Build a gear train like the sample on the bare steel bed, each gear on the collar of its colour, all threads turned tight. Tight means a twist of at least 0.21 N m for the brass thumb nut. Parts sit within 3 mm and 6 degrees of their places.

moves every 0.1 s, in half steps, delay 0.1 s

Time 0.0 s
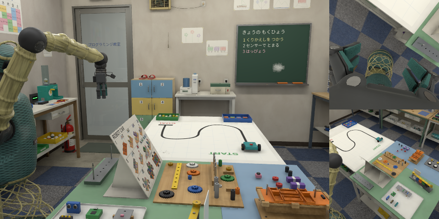C510 R402561682500600500513500401112e353482575

hold
R500496500
R500488500e500490500
R500478500e500478500
R499468502e502466501
R499460502e500460500
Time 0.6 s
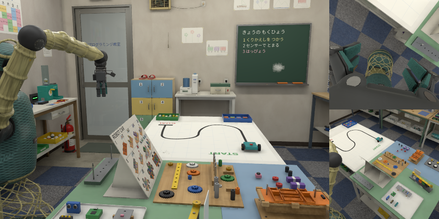C510 R402556682500600500513500401112e353478575

R500452500e497456501
R500450500e497456501
R500452500e498456499
R500456500e500458500
R500458500e500458500
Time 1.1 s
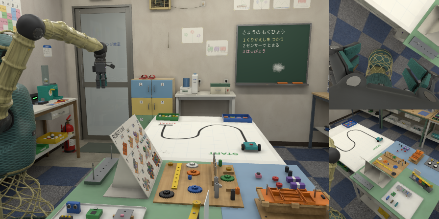C510 R402545682500600500513500401112e353468575

R499458502e500458500
R499458502e500458500
R500460500e500458500
R500460500e500458500
R500458500e500458500
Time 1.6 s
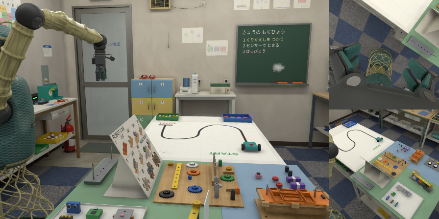C510 R402532682500600500513500401112e353454575

R500460500e500458500
R500460500e500458500
R499456502e500458500
R499456502e500458500
R498458499e500458500
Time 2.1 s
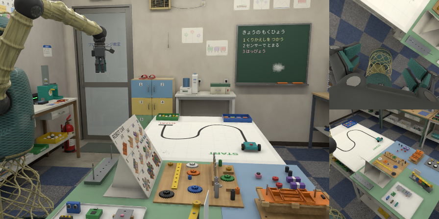C510 R402522682500600500513500401112e353445575

R498460499e501458498
R500458500e500458500
R500458500e500458500
R499462502e502460501
R499472502e504462501
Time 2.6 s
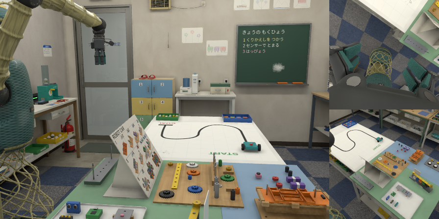C510 R402509682500600500513500401112e353432575

R500484500e504476501
hold
hold
hold
hold
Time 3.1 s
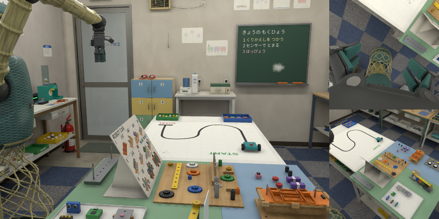C510 R402508682500600500513500401112e353429575

hold
hold
B500500496
B500500489
R500498500 B500500480
B500500473
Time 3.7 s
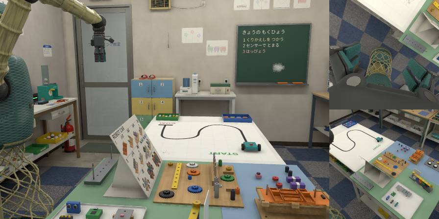C510 R402508680500600500512500401112e352429573

R499498497 B500500466
B500500459
B500500452
B500500446
B500500441
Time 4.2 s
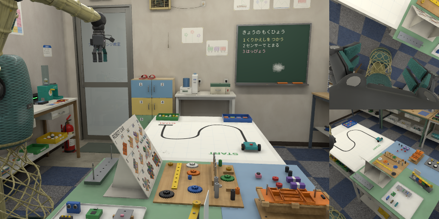C510 R407507657500600500496500400112e339429558

R500500500 B500500435
B500500430
R499498497 B500500427
B500500423
B500500420
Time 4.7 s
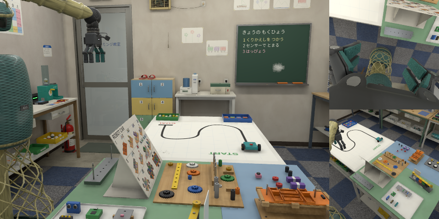C510 R406507619500600500471500404112e314429540

R499500502 B500500418
B500500417
B500500416
B500500416
B500500417
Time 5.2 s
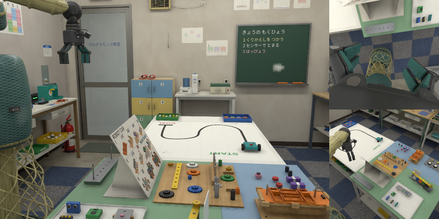C510 R394508579500600500445500416112e287429529

B500500419
B500500420
B500500423
B500500427
B500500432
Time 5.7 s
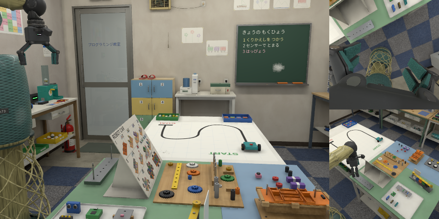C510 R369507541500600500423500437112e252429526

B500500436
B500500441
B500500447
B500500454
R503500502 B500500461
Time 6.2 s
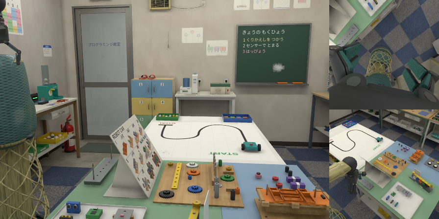C510 R341507517500600500409500458112e222429532

B500500467
B500500474
B500500482
R503500502 B500500490
B501500497
